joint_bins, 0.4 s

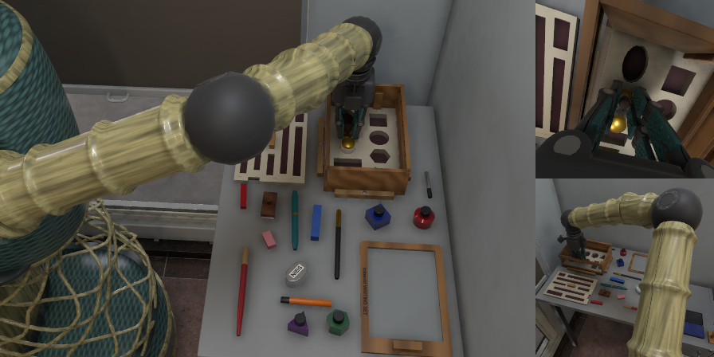R joints 120 6 55 90 -56 -64 -21, 739 136 48, 0 0 -100, 100 -6 0, 19. Torso joints 482. Camera 592 -820 1074, -2 62 -78, 100 1 -1

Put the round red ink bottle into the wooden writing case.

136 130 131 127 135 121 125 44 128
